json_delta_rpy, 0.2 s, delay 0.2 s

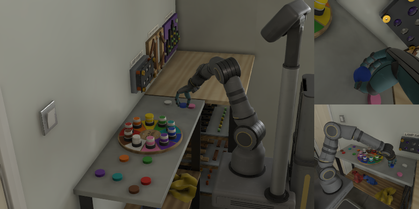R 400 -337 50, 0 0 -100, 95 -32 0, 30, tips 12 18 104, 23 60 105, 3 62 105. Base. Camera -4 1459 952, 26 -86 -44, -96 -27 -4

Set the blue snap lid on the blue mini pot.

{"arm": {"position": {"x": -0.4, "y": 46.2, "z": 5.0}, "rotation": {"roll": -0.1, "pitch": 0.1, "yaw": 4.1}, "grip": 0.20, "thumb": {"thumb_x": -1.1, "thumb_y": -10.8, "thumb_z": 6.6}, "index": {"index_x": 0.0, "index_y": 8.1, "index_z": 3.5}, "middle": {"middle_x": 0.0, "middle_y": 5.2, "middle_z": 2.2}}}
